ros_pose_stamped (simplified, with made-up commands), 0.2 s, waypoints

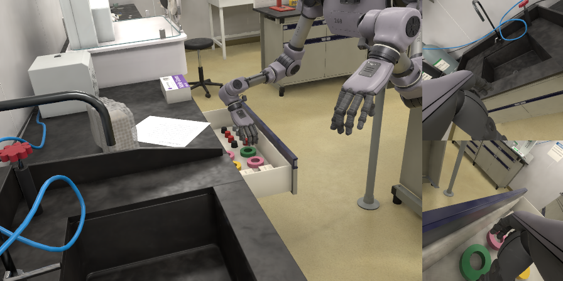R 349 -318 647, 0 -1 -100, 0 100 -1, 85, tips 15 -3 125, 25 97 126, 5 96 125, -15 97 122, -38 95 107. L 592 425 1049, 0 0 -100, -100 0 0, 96, tips 15 12 123, 26 -105 124, 5 -106 125, -16 -106 122, -40 -102 103. Base. Camera 1301 954 1437, -46 -77 -44, -83 55 -9
right_pose: {position: {x: 0.3490, y: -0.3179, z: 0.6469}, orientation: {x: 0.000, y: -1.000, z: 0.003, w: 0.001}}
right_gripper: {position: 0.0850}
right_thumb: {thumb_x: 0.0149, thumb_y: -0.0033, thumb_z: 0.1246}
right_index: {index_x: 0.0251, index_y: 0.0971, index_z: 0.1256}
right_middle: {middle_x: 0.0050, middle_y: 0.0965, middle_z: 0.1251}
right_ring: {ring_x: -0.0153, ring_y: 0.0974, ring_z: 0.1216}
right_little: {little_x: -0.0383, little_y: 0.0955, little_z: 0.1065}
left_pose: {position: {x: 0.5925, y: 0.4245, z: 1.0494}, orientation: {x: -0.707, y: 0.707, z: 0.000, w: 0.000}}
left_gripper: {position: 0.0960}
left_thumb: {thumb_x: 0.0150, thumb_y: 0.0120, thumb_z: 0.1231}
left_index: {index_x: 0.0259, index_y: -0.1054, index_z: 0.1244}
left_middle: {middle_x: 0.0050, middle_y: -0.1062, middle_z: 0.1253}
left_ring: {ring_x: -0.0161, ring_y: -0.1063, ring_z: 0.1217}
left_little: {little_x: -0.0397, little_y: -0.1020, little_z: 0.1032}
base: {forward: 0.0000, left: 0.0000, turn_left: 0.000}

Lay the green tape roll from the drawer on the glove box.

right_pose: {position: {x: 0.3486, y: -0.3175, z: 0.6169}, orientation: {x: 0.000, y: -1.000, z: 0.003, w: 0.001}}
right_thumb: {thumb_x: 0.0150, thumb_y: -0.0023, thumb_z: 0.1248}
right_index: {index_x: 0.0252, index_y: 0.0962, index_z: 0.1256}
right_middle: {middle_x: 0.0050, middle_y: 0.0957, middle_z: 0.1251}
right_ring: {ring_x: -0.0155, ring_y: 0.0971, ring_z: 0.1217}
right_little: {little_x: -0.0385, little_y: 0.0955, little_z: 0.1068}
left_pose: {position: {x: 0.5925, y: 0.4246, z: 1.0495}, orientation: {x: -0.707, y: 0.707, z: 0.000, w: 0.000}}
base: {forward: -0.0001, left: -0.0002, turn_left: 0.000}
